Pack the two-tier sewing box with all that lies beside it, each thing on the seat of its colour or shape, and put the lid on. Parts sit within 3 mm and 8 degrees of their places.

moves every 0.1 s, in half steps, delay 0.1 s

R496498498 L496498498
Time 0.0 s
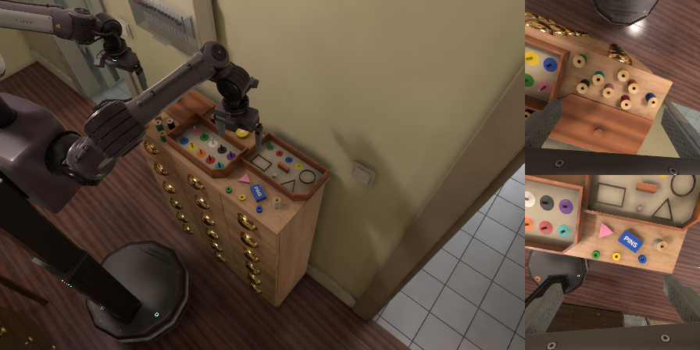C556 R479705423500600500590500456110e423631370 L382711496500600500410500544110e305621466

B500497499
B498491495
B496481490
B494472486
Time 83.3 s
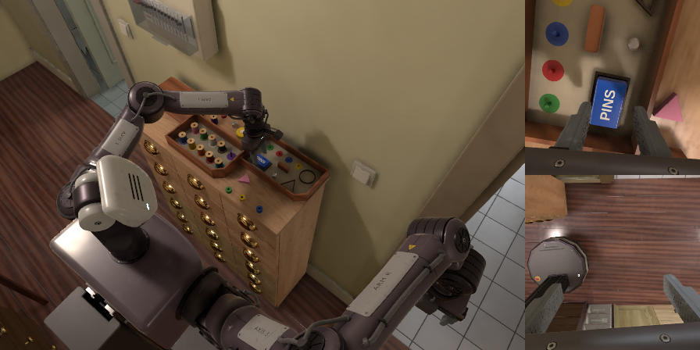C556 R578705304500600500580500439110e513631263 L492758448507600495445500416046e418670429

L487490485501464501500
L487494485501464501500
L487496485500464503500
L487496485500464503500e499492499
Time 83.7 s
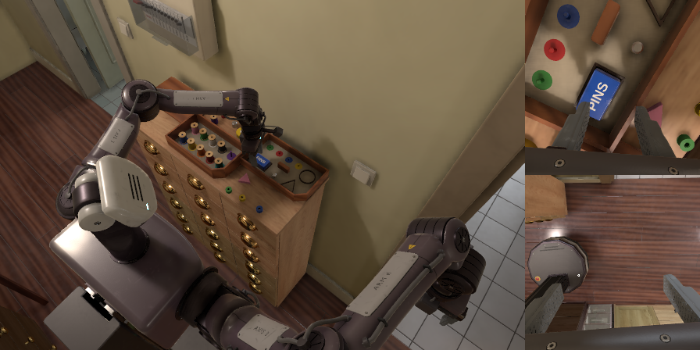C556 R578705304500600500580500439110e513631263 L490756445507600498471500404049e414669430

L485500486500464503500e499486496
L485500486501464501500
L487500485501464501500
L487500485499466501500e504498499
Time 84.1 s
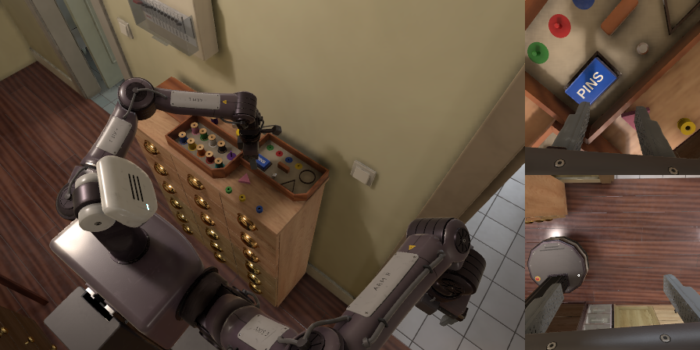C556 R578705304500600500580500439110e513631263 L487756441505600501502501400049e412668431

L485502486499466501500e503492497
L487502485500464503500e501498499
L485502484500464503500e501498499
L487500485499464501500e502490496
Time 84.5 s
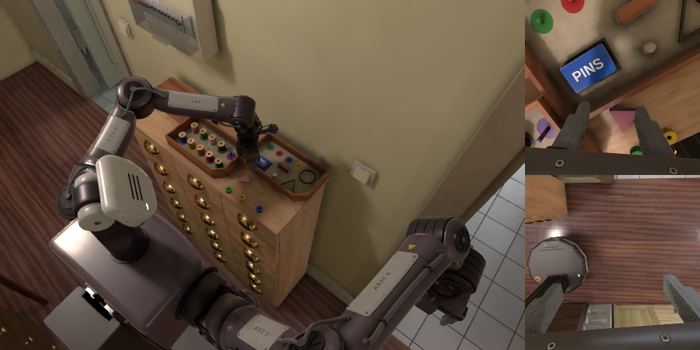C556 R578705304500600500580500439110e513631263 L485757438503600501529500404049e411667430

L487502485499464501500e503494497
L485504484499464501500
L487508485499464501500
L487512485499464501500
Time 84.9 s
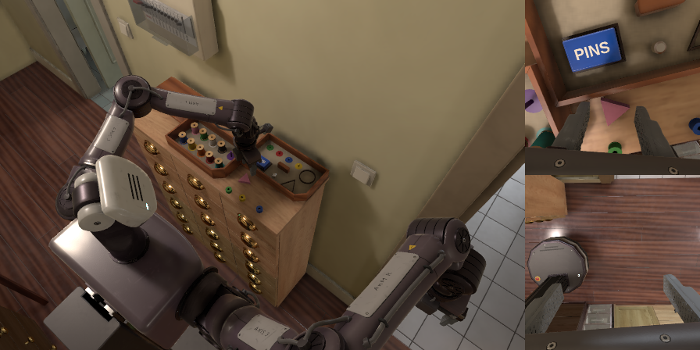C556 R578705304500600500580500439110e513631263 L482758435502600501554500416049e410667431

L487518485499464501500e506508500
L487526485499468501500e509502498
L491526490499478501500e509504498
L493524495500490500500e510512499
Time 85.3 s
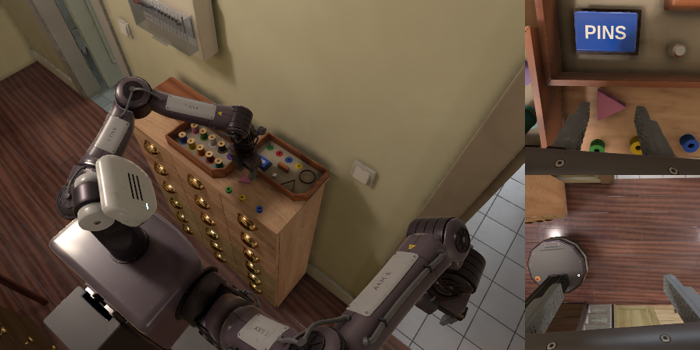C556 R578705304500600500580500439110e513631263 L481762432500600500572500430049e410668431

L496516498
hold
hold
hold
L496506498500500500500
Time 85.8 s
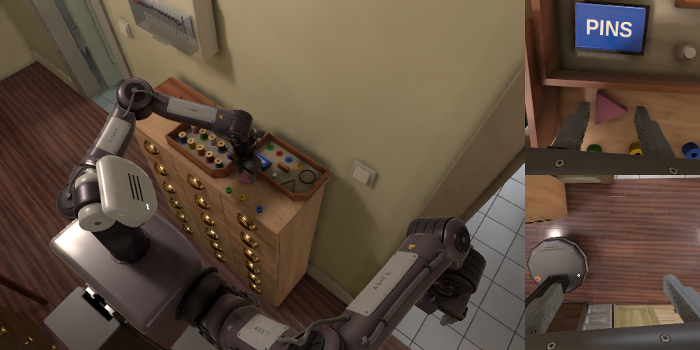C556 R578705304500600500580500439110e513631263 L480765432500600500573500432049e410669431

L497516500
L497520500
L497516500
hold
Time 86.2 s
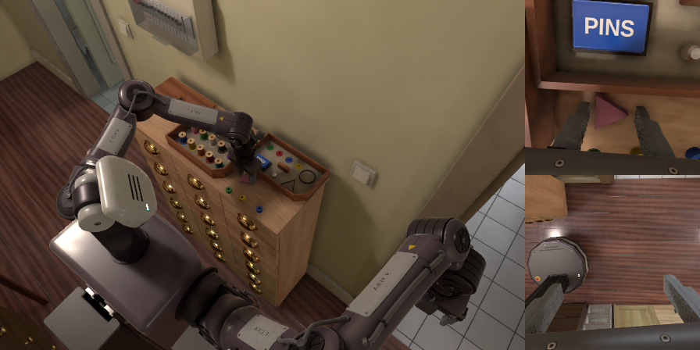C556 R578705304500600500580500439110e513631263 L480769432500600500573500432049e411671432

L497500500500498500500
L496498498500498500485
hold
hold
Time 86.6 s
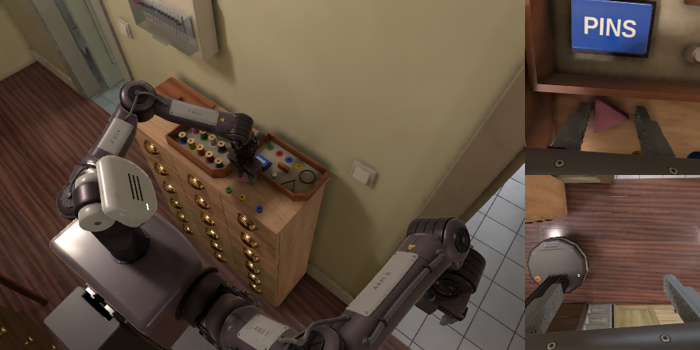C556 R578705304500600500580500439110e513631263 L480769432500600500574500433049e411671432

hold
hold
hold
L497496500
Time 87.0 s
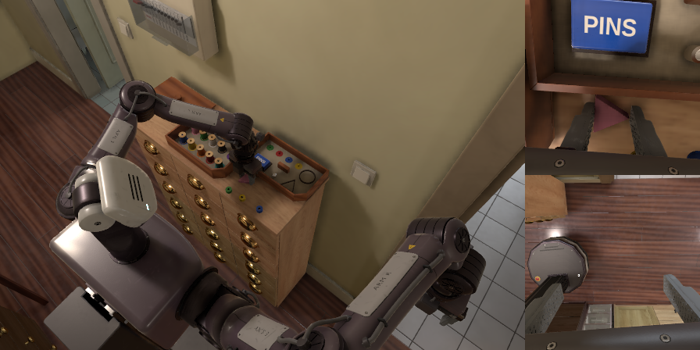C556 R578705304500600500580500439110e513631263 L480769432500600500574500433038e411671432

L497482500
L499464499500502500495
L500442497
L506428495500504500500
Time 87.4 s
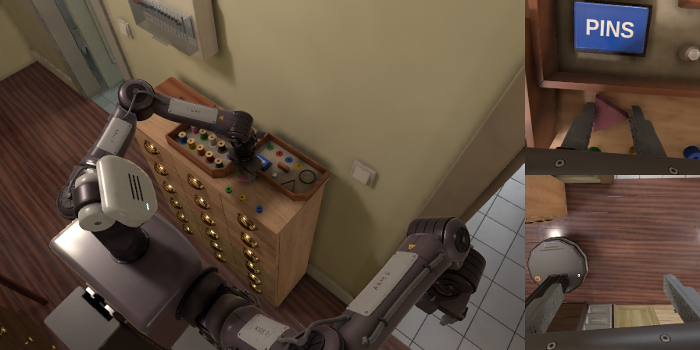C556 R578705304500600500580500439110e513631263 L481764432500600500573500432038e410668431

L532438488500514500500e534464475
L558460483500522500500e563464460
L579480480500530500500e582480451
L591492475500534500500
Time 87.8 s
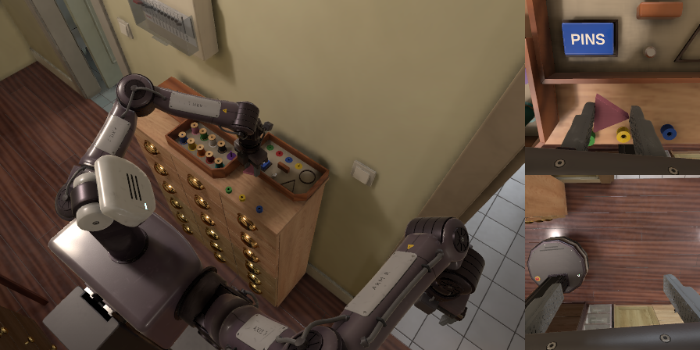C556 R578704304500600500580500439110e513631263 L490752429500600500564500423038e421661423

L592496474501536499500
L589498476501536499500
L576508480501530499500
L561518481500524497500
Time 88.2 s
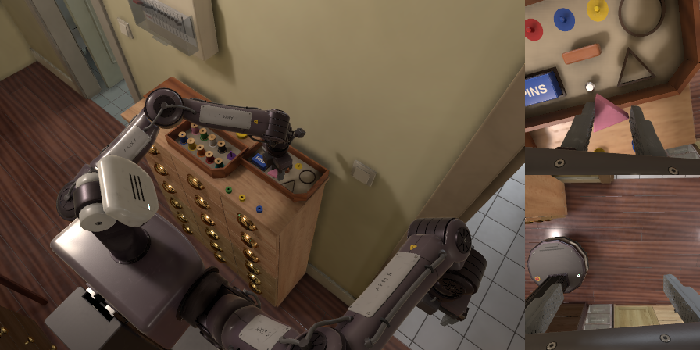C556 R578705304500600500580500439110e513631263 L512752424499600500541500409038e440664409

L537522488500516497500
L514522495500508500500
L501514499
hold
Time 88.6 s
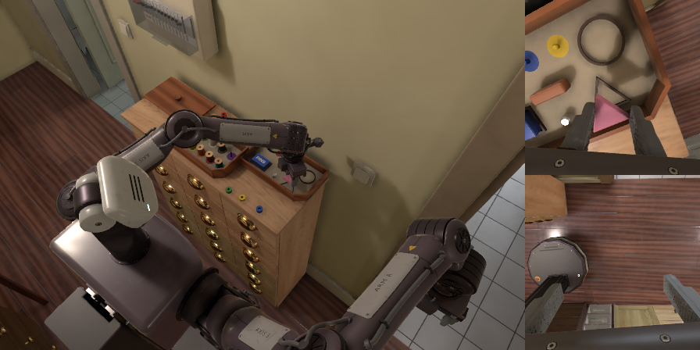C556 R578705304500600500580500439110e513631263 L519757422499600500531500405038e446670403

hold
hold
hold
hold
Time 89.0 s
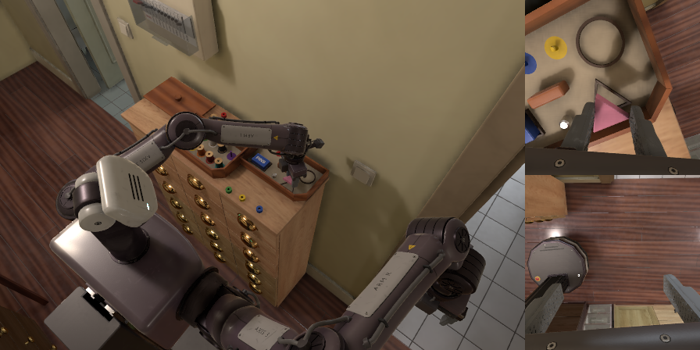C556 R578705304500600500580500439110e513631263 L519757422500600500532500405038e446669403

L493498498
L492500500
hold
hold
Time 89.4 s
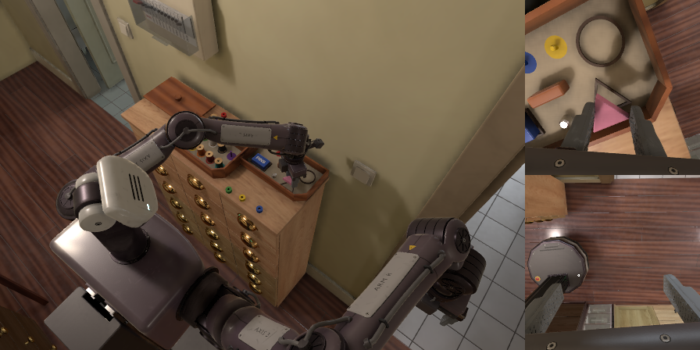C556 R578705304500600500580500439110e513631263 L519758422500600500532500405038e446669404

hold
hold
L495516497
L493532498
L494532500
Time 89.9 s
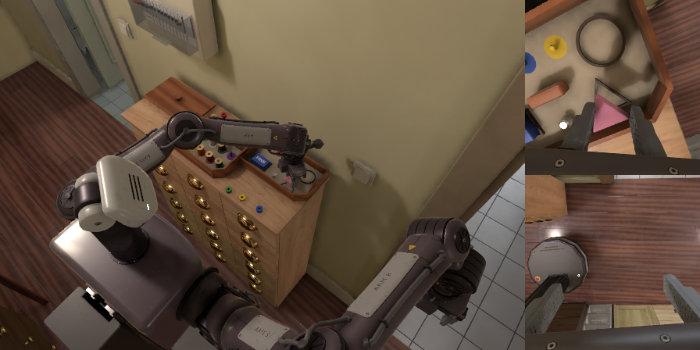C556 R578705304500600500580500439110e513631263 L519759422500600500532500405038e446670404

L494526500
L496518498
L493510498
L494504500
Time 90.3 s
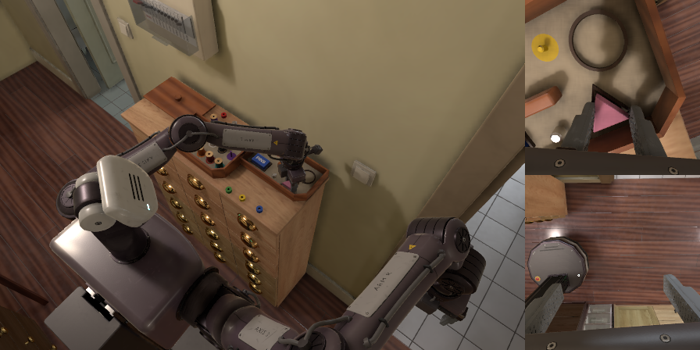C556 R578705304500600500580500439110e513631263 L519765422500600500532500405038e447674404

L494504500500498500510
L496502498500498500509
hold
hold
